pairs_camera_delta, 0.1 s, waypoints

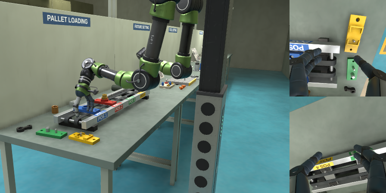R 21 -87 1825, -4 97 24, -57 18 -80, 80, tips 0 -49 145, 12 48 147, -12 48 147. L -316 79 1291, -3 97 26, -41 22 -88, 82, tips 0 50 145, 12 -49 147, -12 -49 146. Base. Camera 525, 3 -97 -24

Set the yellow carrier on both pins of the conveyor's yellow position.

R: position x=+0 y=+0 z=+1 rotation rx=-0.2 ry=-0.2 rz=-0.2 grip=+1 thumb thumb_x=+0 thumb_y=-1 thumb_z=+0 index index_x=+0 index_y=+0 index_z=+0 middle middle_x=+0 middle_y=+0 middle_z=+0 | L: position x=+13 y=+47 z=-52 rotation rx=-0.4 ry=-1.9 rz=-0.7 grip=-1 thumb thumb_x=+0 thumb_y=+0 thumb_z=+0 index index_x=+0 index_y=+0 index_z=+0 middle middle_x=+0 middle_y=+0 middle_z=+0 | base forward=+0 left=+1 turn_left=+0.0
